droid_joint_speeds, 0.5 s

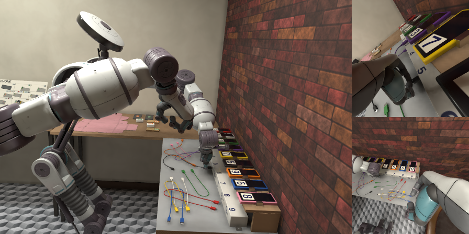R joints 137 100 -86 115 -67 92 -141, 452 -488 417, -34 50 -80, 90 -7 -42, 9, tips 24 37 133, 26 80 135, 8 54 93. L joints 117 7 -120 87 -93 98 -12, 674 -5 23, -3 3 -100, -2 -100 -3, 0, tips 24 -49 134, 28 -65 136, 9 -56 79. Torso joints 462. Base. Camera 435 -1366 707, 4 96 -28, 100 -2 6

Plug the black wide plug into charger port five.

[0.00, -0.01, -0.01, -0.01, 0.00, -0.01, 0.00, 0.92, 0.000, 0.000, 0.000, 0.000, 0.000, 0.000, 0.000, 0.000, 0.000, -0.01, -0.02, 0.00, -0.11, -0.01, -0.01, -0.09, 1.00, 0.000, 0.000, 0.000, 0.000, 0.000, 0.000, 0.000, 0.000, 0.000, 0.000, -0.001, 0.000, 0.000]
